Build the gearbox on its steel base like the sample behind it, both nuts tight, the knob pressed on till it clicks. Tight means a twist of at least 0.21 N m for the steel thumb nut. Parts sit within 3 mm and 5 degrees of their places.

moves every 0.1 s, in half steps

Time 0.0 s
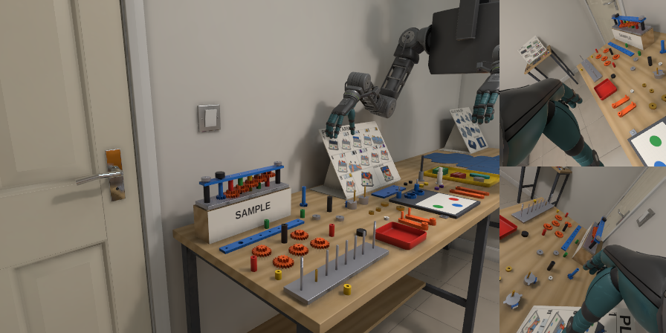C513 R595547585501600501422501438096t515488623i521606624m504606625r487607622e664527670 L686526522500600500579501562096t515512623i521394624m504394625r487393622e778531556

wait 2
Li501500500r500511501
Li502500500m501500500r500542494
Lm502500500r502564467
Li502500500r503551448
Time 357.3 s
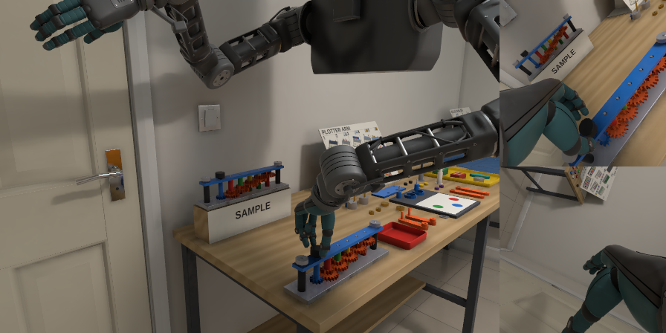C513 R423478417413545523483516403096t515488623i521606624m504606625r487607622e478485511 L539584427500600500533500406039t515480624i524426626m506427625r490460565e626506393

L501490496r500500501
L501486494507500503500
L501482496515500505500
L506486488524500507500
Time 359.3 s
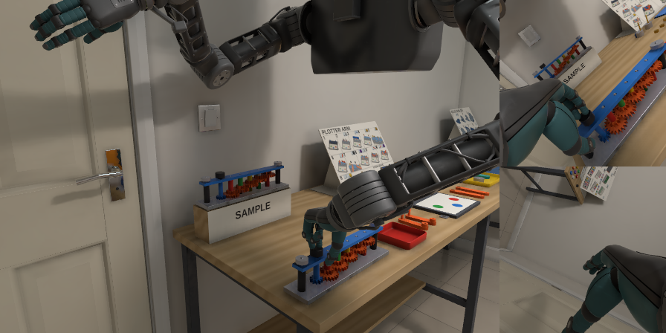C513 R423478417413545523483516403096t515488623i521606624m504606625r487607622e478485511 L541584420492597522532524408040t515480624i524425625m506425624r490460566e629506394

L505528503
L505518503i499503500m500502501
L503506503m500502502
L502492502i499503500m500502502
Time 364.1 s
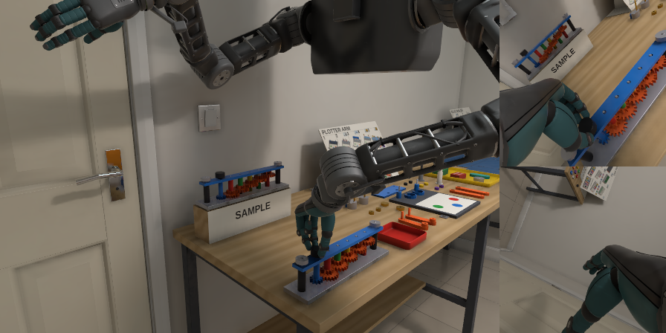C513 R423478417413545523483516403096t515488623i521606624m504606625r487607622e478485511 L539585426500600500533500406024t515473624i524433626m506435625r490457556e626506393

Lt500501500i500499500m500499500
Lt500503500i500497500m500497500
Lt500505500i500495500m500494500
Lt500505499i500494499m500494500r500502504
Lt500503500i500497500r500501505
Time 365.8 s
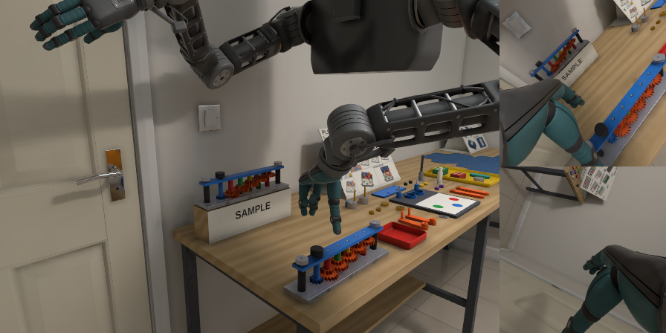C513 R423478417413545523483516403096t515488623i521606624m504606625r487607622e478485511 L541565420500600499533499406096t515512623i524400626m507394626r490460566e631496386

L526450431
L525458429t501500500i500497499
L522466436
L519472447
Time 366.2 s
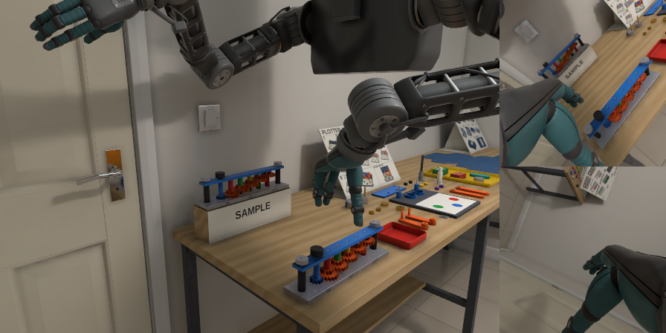C513 R423478417413545523483516403096t515488623i521606624m504606625r487607622e477485511 L546555406500600500533500406096t515512623i524395624m507394625r490460566e637489384

L514480460
L508488474t499500500
L503494487500500500500
L501498496
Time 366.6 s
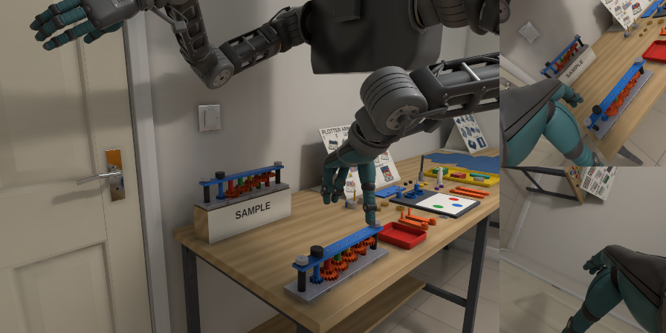C513 R423478417413545523483516403096t515488623i521606624m504606625r487607622e478485511 L548552400500600500533500406096t515512623i524394624m507394625r490460566e639487383

hold
hold
hold
hold
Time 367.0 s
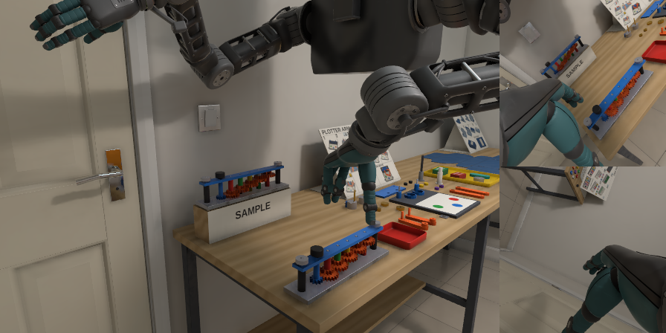C513 R423478417413545523483516403096t515488623i521606624m504606625r487607622e478485511 L548552400500600500533500406096t515512623i524394624m507394625r490460566e639487383

hold
hold
hold
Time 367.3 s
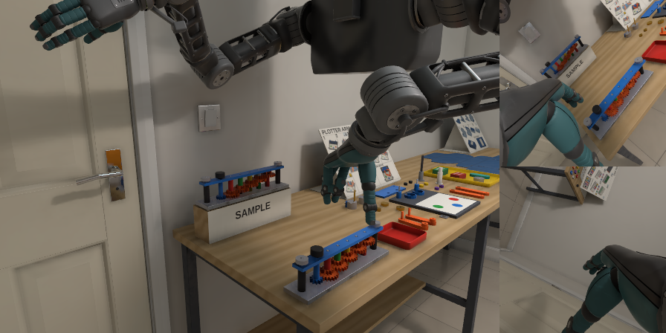C513 R423478417413545523483516403096t515488623i521606624m504606625r487607622e478485511 L548552400500600500533500406096t515512623i524394624m507394625r490460566e639487383

hold
hold
hold
hold
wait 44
done
